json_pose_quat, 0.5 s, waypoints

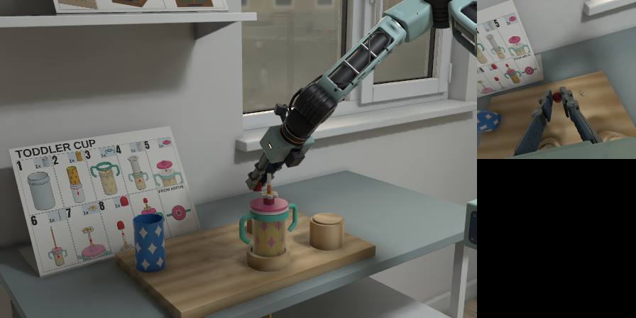R 611 214 974, 68 1 -73, 1 -100 0, 21. Camera -408 983 1362, 79 -55 -25, -58 -82 -2
{"arm": {"position": [0.611, 0.214, 0.974], "rotation": [0.002, -0.930, -0.003, -0.368], "gripper": 0.021}}

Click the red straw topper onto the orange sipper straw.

{"arm": {"position": [0.525, 0.257, 1.049], "rotation": [0.000, -0.931, -0.001, -0.365], "gripper": 0.013}}
